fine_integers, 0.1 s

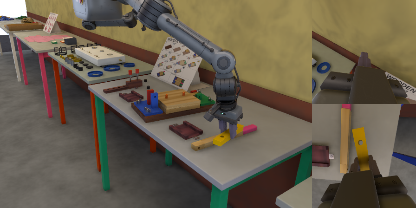R 232 -768 912, 27 10 -96, 33 -94 0, 29. L 536 408 1172, 80 43 -42, 48 -88 0, 0. Base. Camera -434 -1462 1407, 43 82 -38, 89 -46 0
23177,-76839,91218,-30116,-5129,-4473,2898,53555,40809,117169,-23695,-5987,-15111,0,0,0,0

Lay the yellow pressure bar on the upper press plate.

23155,-76832,94711,-30076,-5119,-4524,1,53548,40806,117151,-23689,-5987,-15107,0,8,-1,3
